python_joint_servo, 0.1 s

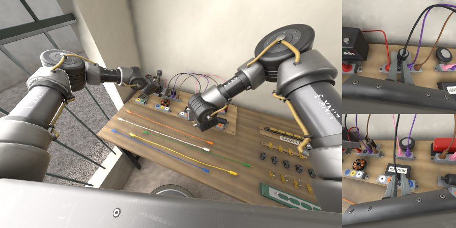R joints 104 1 -129 121 -71 -51 29, 548 -93 80, 74 6 -67, 7 -100 0, 11. L joints 93 21 -118 85 -23 -22 -61, 721 80 80, 65 -37 -66, -49 -87 0, 11. Torso joints 738. Base. Camera 126 6 578, 62 5 -78, 8 -100 0
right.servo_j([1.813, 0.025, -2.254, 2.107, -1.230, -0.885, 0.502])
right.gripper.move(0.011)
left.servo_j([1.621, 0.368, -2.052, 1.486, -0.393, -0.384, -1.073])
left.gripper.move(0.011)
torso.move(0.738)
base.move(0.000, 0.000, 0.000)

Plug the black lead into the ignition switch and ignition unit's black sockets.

right.servo_j([1.788, -0.002, -2.263, 2.090, -1.245, -0.898, 0.527])
right.gripper.move(0.000)
left.servo_j([1.603, 0.361, -2.055, 1.488, -0.382, -0.404, -1.076])
left.gripper.move(0.000)
